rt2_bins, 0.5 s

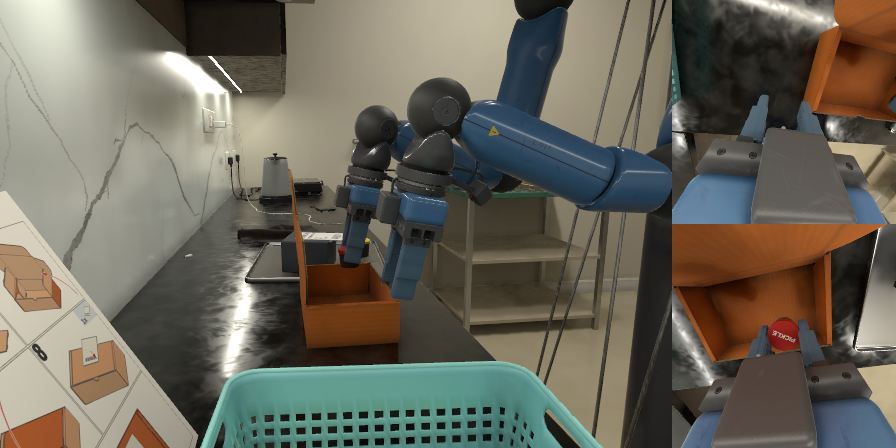R 524 -140 967, 20 -4 -98, -17 -99 1, 40. L 533 82 981, 17 -13 -98, -18 -98 10, 44. Base. Camera 776 614 1167, -28 -94 -18, -96 29 -1

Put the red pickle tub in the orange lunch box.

0 130 165 126 128 128 128 251 128 128 128 128 128 128 136 128 128 128
